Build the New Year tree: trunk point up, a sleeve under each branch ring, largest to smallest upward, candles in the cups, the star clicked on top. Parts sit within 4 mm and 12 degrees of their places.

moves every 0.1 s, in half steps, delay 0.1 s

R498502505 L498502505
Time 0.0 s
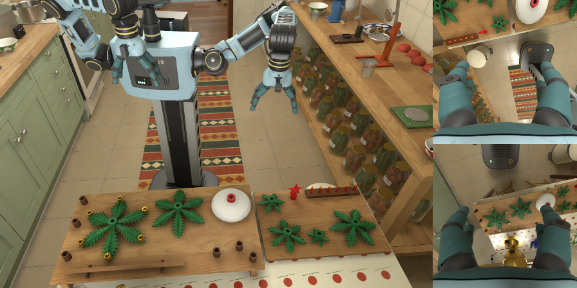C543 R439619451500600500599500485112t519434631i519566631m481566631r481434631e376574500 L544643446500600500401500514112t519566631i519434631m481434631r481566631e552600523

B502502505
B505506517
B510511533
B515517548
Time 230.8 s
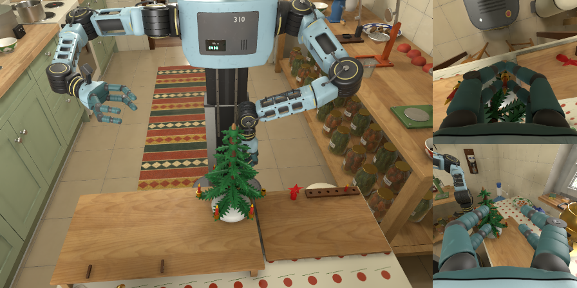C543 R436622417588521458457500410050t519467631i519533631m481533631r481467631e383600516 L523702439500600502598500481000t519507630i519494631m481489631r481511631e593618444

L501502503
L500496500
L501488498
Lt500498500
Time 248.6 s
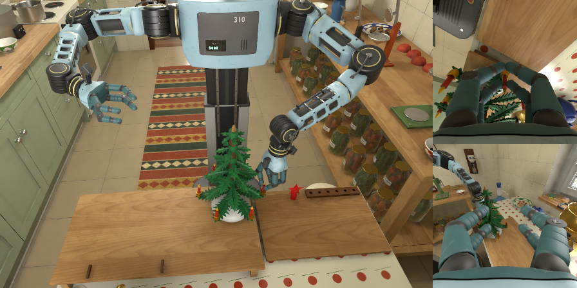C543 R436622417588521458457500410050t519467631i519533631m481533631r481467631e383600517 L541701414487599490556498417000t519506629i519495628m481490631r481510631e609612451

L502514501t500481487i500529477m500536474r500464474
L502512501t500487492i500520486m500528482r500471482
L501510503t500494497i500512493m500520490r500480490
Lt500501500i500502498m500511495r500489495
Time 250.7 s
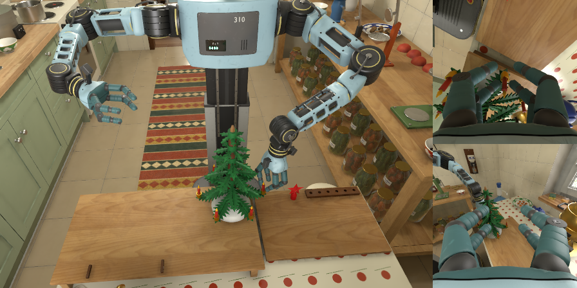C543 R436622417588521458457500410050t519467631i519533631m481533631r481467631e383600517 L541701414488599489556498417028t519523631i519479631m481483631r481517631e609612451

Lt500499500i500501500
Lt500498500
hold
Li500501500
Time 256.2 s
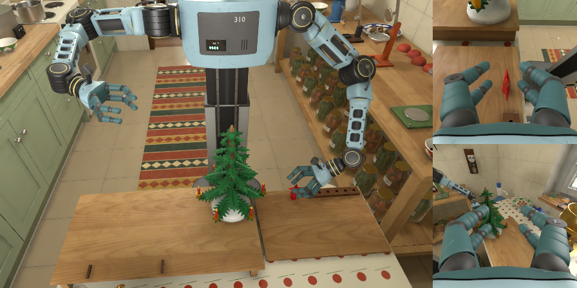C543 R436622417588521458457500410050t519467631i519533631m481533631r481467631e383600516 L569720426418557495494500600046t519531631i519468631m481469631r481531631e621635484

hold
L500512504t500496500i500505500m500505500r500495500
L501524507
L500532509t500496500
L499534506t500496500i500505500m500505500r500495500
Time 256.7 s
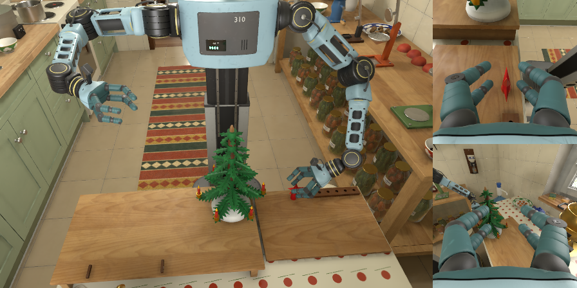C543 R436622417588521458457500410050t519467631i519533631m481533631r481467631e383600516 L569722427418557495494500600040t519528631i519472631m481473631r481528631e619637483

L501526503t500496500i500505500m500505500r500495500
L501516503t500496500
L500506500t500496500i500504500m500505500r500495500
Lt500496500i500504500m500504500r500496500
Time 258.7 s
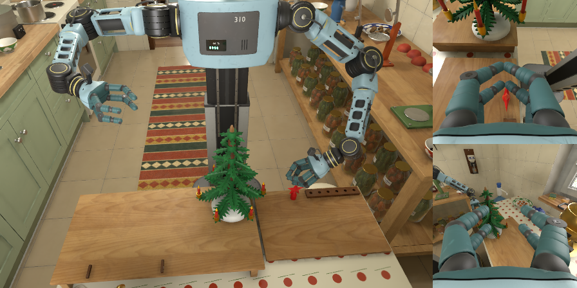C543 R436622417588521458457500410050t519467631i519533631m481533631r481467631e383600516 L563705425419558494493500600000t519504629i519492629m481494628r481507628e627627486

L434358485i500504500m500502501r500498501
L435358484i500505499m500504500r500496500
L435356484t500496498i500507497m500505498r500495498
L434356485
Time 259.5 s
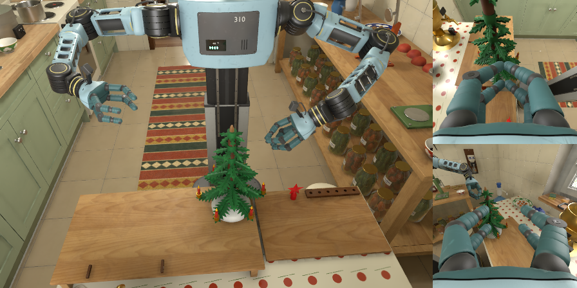C543 R436622417588521458457500410050t519467631i519533631m481533631r481467631e383600516 L539655419419558494493500600000t519505631i519492631m481494631r481507631e631612482

L434360485t500497498
L437362484
L438378487e465484431
L441402489t500497499i500505498e462482434
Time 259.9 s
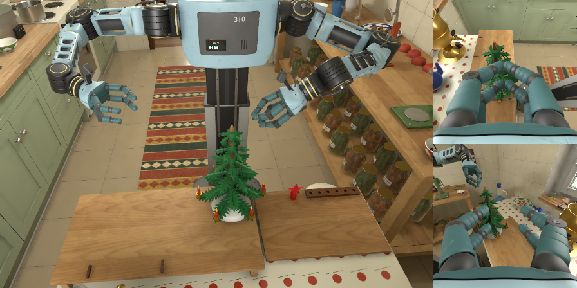C543 R436622417588521458457500410050t519467631i519533631m481533631r481467631e383600516 L528630416419558495494500600000t519505631i519492631m481494631r481507631e627611471

L451442493
L460476497t500497499
L476496500
L491500500499498502500
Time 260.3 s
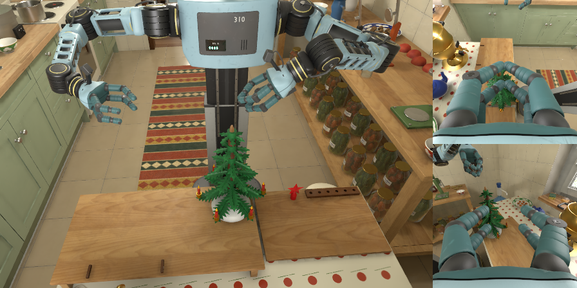C543 R436622417588521458457500410050t519467631i519533631m481533631r481467631e383600517 L518617414419558495494500600000t519505631i519493631m481494631r481507631e621608461

hold
hold
Lt500498499i500504498
L501500503
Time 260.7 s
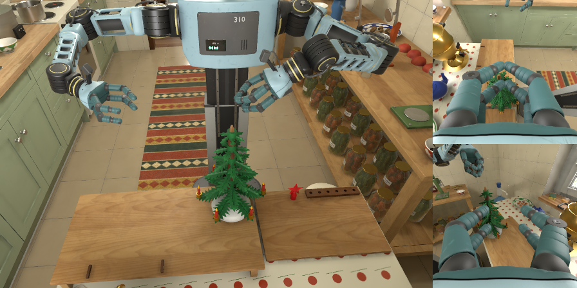C543 R436622417588521458457500410050t519467631i519533631m481533631r481467631e383600517 L516617414418557494493500600000t519505631i519493631m481494631r481507631e620609461

hold
hold
Li500504498
hold
L505498504
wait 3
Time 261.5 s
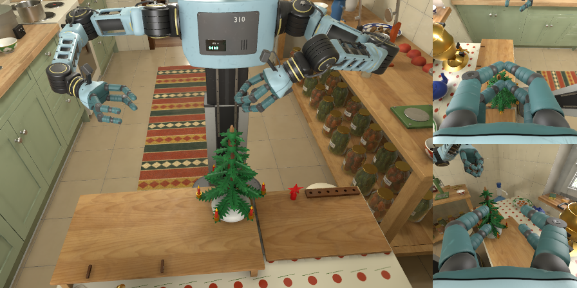C543 R436622417588521458457500410050t519467631i519533631m481533631r481467631e383600517 L517617414418557494493500600000t519505631i519492631m481494631r481507631e620609461

L511516505t500498499i500503498m500503499r500497499
L521536507t500506500i500496500m500496500r500504500
L539564511t500519501i500484501m500484501r500516501
L554588516t500525501i500476501m500477501r500523501
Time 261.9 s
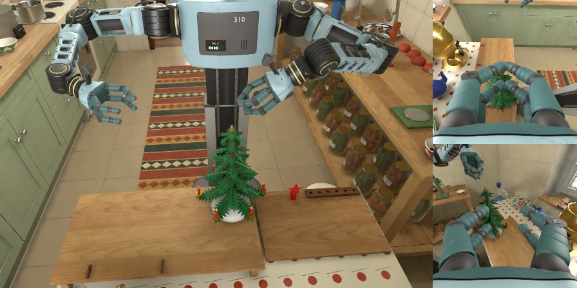C543 R435622417588521458457500410050t519467631i519533631m481533631r481467631e383600516 L519621414418557494493500600001t519508631i519491631m481492631r481508631e622609463

L569612518t500522500i500478500m500479500r500521500
L576628521t500512499i500487499
L580636521
L580640521501502498500t500501500
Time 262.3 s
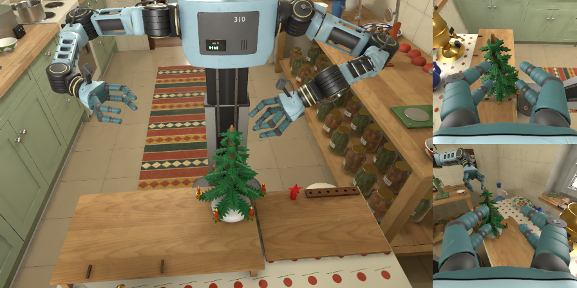C543 R436622417588521458457500410050t519467631i519533631m481533631r481467631e383600517 L530641417418557494493500600047t519532631i519469631m481471631r481530631e628612474

L580640521
L580640521t500499500e510506535
L580638521
L580638521i500501500
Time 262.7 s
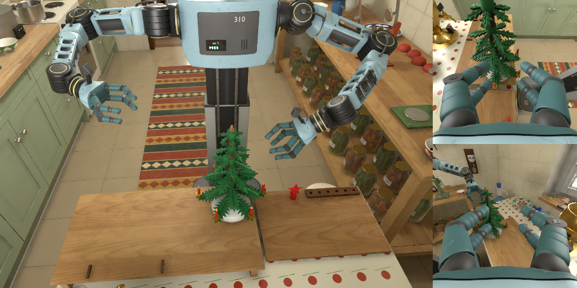C543 R436622417588521458457500410050t519467631i519533631m481533631r481467631e383600516 L545667421418557495494500600048t519532631i519468631m481469631r481531631e631614484

L580638521
L580638521
L580638521
L576636521
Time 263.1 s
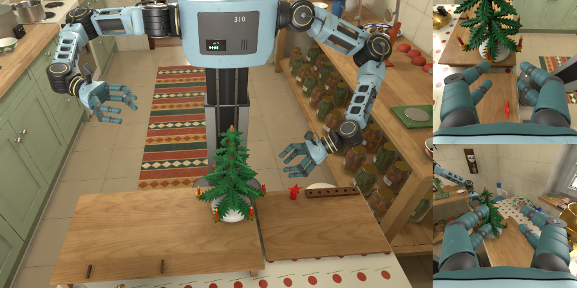C543 R436622417588521458457500410050t519467631i519533631m481533631r481467631e383600516 L561695425418557495494499600047t519532631i519469631m481469631r481531631e629622487

L562628519
L541614516e463558485
L517586510
L500558504
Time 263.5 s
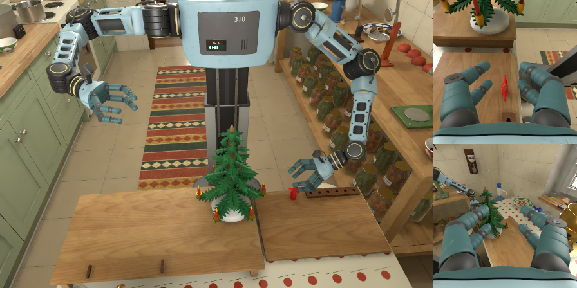C543 R436622417588521458457500410050t519467631i519533631m481533631r481467631e383600516 L569714427418557495494499600047t519532631i519469631m481469631r481531631e625630487

L496530500
L497512501
hold
L499500502
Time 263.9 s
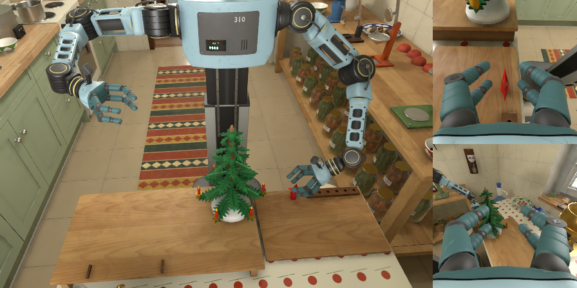C543 R436622417588521458457500410050t519467631i519533631m481533631r481467631e383600516 L569720427418557495494500600047t519532631i519469631m481469631r481531631e621635485

hold
hold
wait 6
L500512500t500495500i500505500m500505500r500495500
L502524501
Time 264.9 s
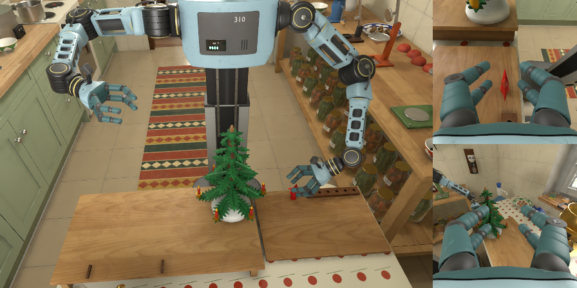C543 R436622417588521458457500410050t519467631i519533631m481533631r481467631e383600516 L569720427418558495494500600045t519531631i519469631m481470631r481531631e621635485

L501534503t500495500i500505500
L499534502t500495500i500505500m500505500r500495500
L499526502t500495500i500505500m500505500r500495500
L502516501t500495500i500505500m500505500r500495500
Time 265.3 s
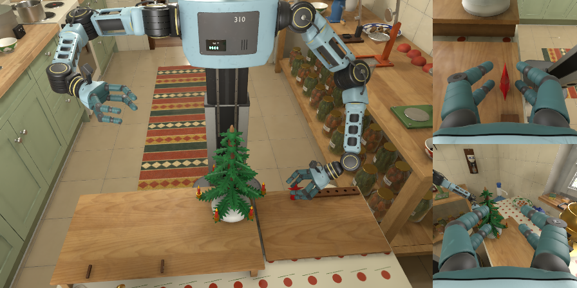C543 R436622417588521458457500410050t519467631i519533631m481533631r481467631e383600516 L569726427418557495494500600034t519525631i519474631m481475631r481526631e617638483

Lt500495500i500505500m500505500r500495500
Lt500495500i500505500m500505500r500495500
Lt500495500i500505500m500505500r500495500
L499500502t500495500i500505500m500505500r500495500
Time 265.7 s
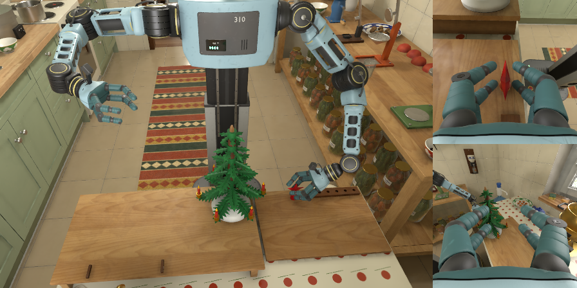C543 R436622417588521458457500410050t519467631i519533631m481533631r481467631e383600516 L569727427418557495494500600023t519519631i519480631m481480631r481520631e616640483

Lt500495500i500505500m500505500r500495500
Lt500495500i500505500m500505500r500495500
Lt500495500i500505500m500505500r500495500
Lt500495500i500505500m500499500r500501500
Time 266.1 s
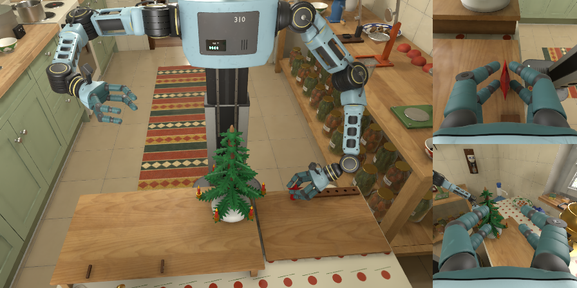C543 R436622417588521458457500410050t519467631i519533631m481533631r481467631e383600516 L569727427418558495494500600011t519513631i519486631m481485631r481516631e616640483

Lt500495500i500505500m500499500r500501500
Lt500495500i500505500
Lt500500499i500505500
Lt500489494i500516492m500519492r500482492
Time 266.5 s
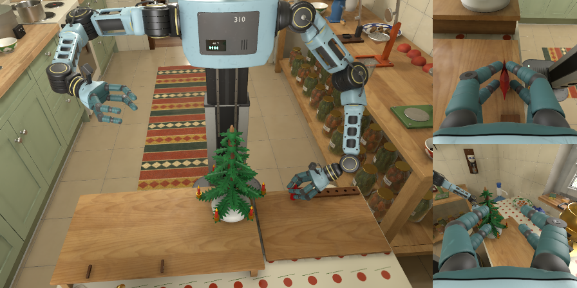C543 R436622417588521458457500410050t519467631i519533631m481533631r481467631e383600516 L569727427418558495494500600003t519509632i519489632m481483632r481517631e616640483

Lt500478487i500531479m500535480r500466481
Lt500470480i500540466m500543468r500457468
Lm500541469r500459469
Li500538468r500460470
Lt500473482
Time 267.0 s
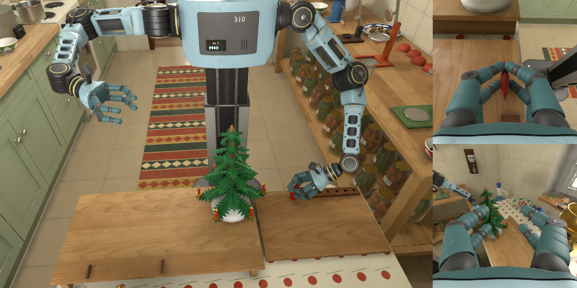C543 R436622417588521458457500410050t519467631i519533631m481533631r481467631e383600516 L569727427418558495494500600000t519506630i519493630m481487630r481513630e616640483

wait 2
L501496503
L501490503
L501484503
L502478501
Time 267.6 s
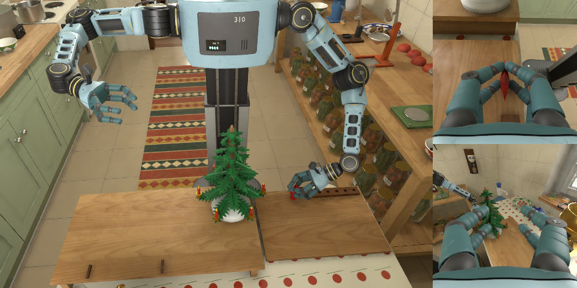C543 R436622417588521458457500410050t519467631i519533631m481533631r481467631e383600516 L569726427418558495494500600000t519506630i519493630m481488630r481513630e616639483

L499470502
L501462503
L501462503
L502466501499500502500
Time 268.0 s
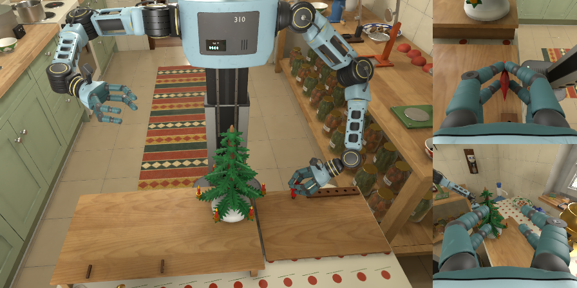C543 R436622417588521458457500410050t519467631i519533631m481533631r481467631e383600516 L569721427419558495494500600000t519506630i519493630m481488630r481513630e620636485

L500478500
hold
hold
hold
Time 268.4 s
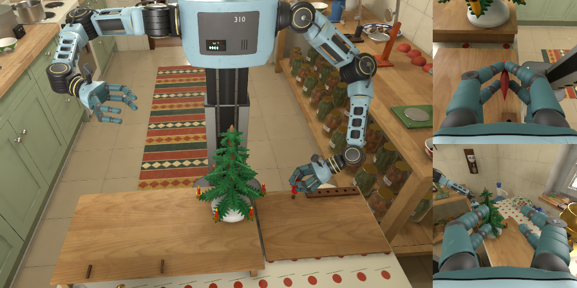C543 R436622417588521458457500410050t519467631i519533631m481533631r481467631e383600516 L569717427418557495494500600000t519506630i519493630m481488630r481513630e622634486

L501498503
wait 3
L492482499
L482462496
L468432492
L456406491e531448499
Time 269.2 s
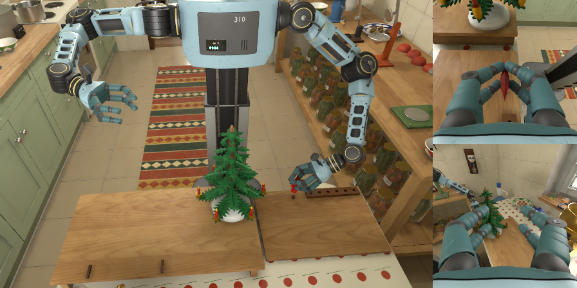C543 R436622417588521458457500410050t519467631i519533631m481533631r481467631e383600516 L568714427418557495494500600000t519506630i519493630m481488630r481513630e623632486

L444382488
L438366487
L434356485
L432352485t499474483i500538467
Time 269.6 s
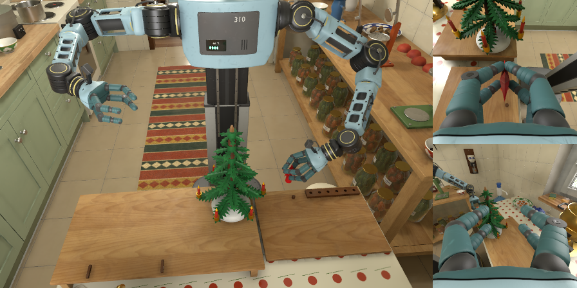C543 R436622417588521458457500410050t519467631i519533631m481533631r481467631e383600516 L559695424419558494493500600000t519506630i519493630m481488630r481513630e629622486

L432354485
L432354485
L432354485
L432354485
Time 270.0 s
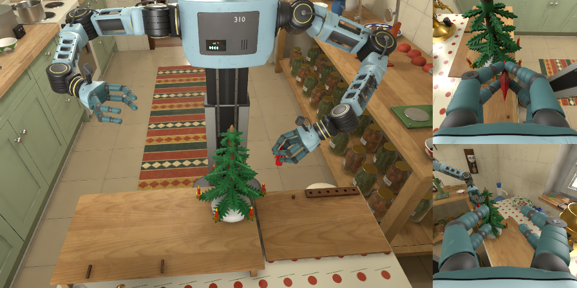C543 R436622417588521458457500410050t519467631i519533631m481533631r481467631e383600516 L546669421419558495493500600000t519506630i519493630m481488630r481513630e632614485

L432356485e488484455
L432356485
L433356483
L432358485
